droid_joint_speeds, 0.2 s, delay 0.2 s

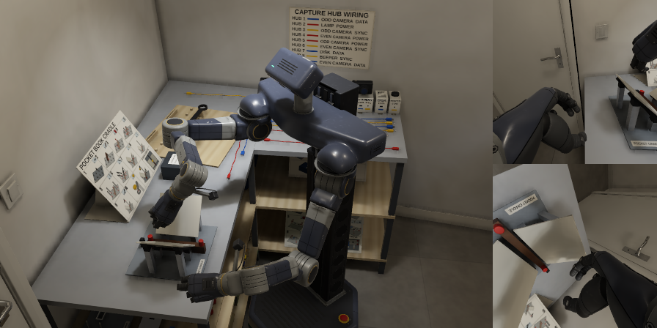R joints 12 98 -85 81 59 -106 2, 541 -120 226, 7 -82 -57, 71 44 -55, 37, tips 15 21 124, 24 73 125, 7 73 125, -10 40 66, -21 39 60. L joints 18 44 0 80 57 -92 -15, 585 170 170, 0 -60 -80, -88 38 -28, 38, tips 15 -21 125, 23 -73 126, 6 -74 125, -10 -40 66, -21 -39 59. Torso joints 523. Base. Camera 925 1011 1260, -44 -67 -60, -82 57 -5

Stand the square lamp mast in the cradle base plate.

[0.66, -0.06, 0.06, 0.54, -0.12, -0.14, 0.41, 0.61, 0.000, 0.000, 0.000, 0.000, 0.000, 0.000, 0.000, 0.000, 0.000, 0.000, 0.000, 0.000, 0.000, 0.000, 0.000, 0.00, 0.00, 0.00, 0.00, 0.00, 0.00, 0.00, 0.61, 0.000, 0.000, 0.000, 0.000, 0.000, 0.000, 0.000, 0.000, 0.000, 0.000, 0.000, 0.000, 0.000, 0.000, 0.000, 0.000, 0.000, 0.000, 0.00]
